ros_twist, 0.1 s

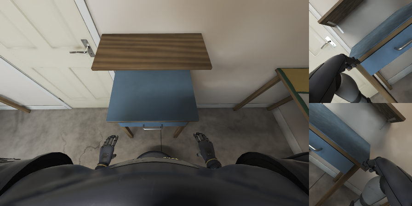R 232 -256 844, 33 3 -94, 94 8 33, 96, tips 15 -13 123, 21 105 124, 4 106 125, -13 107 121, -27 101 104. L 231 248 798, 49 -4 -87, -87 7 -49, 96, tips 15 12 123, 21 -106 124, 4 -106 125, -13 -107 122, -27 -101 104. Base. Head 0 62. Camera 114 0 1601, 47 0 -88, 0 -100 0

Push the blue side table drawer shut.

right_twist: {linear: {x: -0.005, y: 0.008, z: -0.008}, angular: {x: 0.00, y: 0.00, z: 0.00}}
right_gripper: {position: 0.096}
right_thumb: {thumb_x: 0.000, thumb_y: 0.000, thumb_z: 0.000}
right_index: {index_x: 0.000, index_y: 0.000, index_z: 0.000}
right_middle: {middle_x: 0.000, middle_y: 0.000, middle_z: 0.000}
right_ring: {ring_x: 0.000, ring_y: 0.000, ring_z: 0.000}
right_little: {little_x: 0.000, little_y: 0.000, little_z: 0.000}
left_twist: {linear: {x: -0.013, y: 0.002, z: 0.012}, angular: {x: 0.00, y: 0.00, z: 0.00}}
left_gripper: {position: 0.096}
left_thumb: {thumb_x: 0.000, thumb_y: 0.000, thumb_z: 0.000}
left_index: {index_x: 0.000, index_y: 0.000, index_z: 0.000}
left_middle: {middle_x: 0.000, middle_y: 0.000, middle_z: 0.000}
left_ring: {ring_x: 0.000, ring_y: 0.000, ring_z: 0.000}
left_little: {little_x: 0.000, little_y: 0.000, little_z: 0.000}
cmd_vel: {linear: {x: 0.000, y: 0.000}, angular: {z: 0.00}}
head: {pan: 0.00, tilt: 0.00}
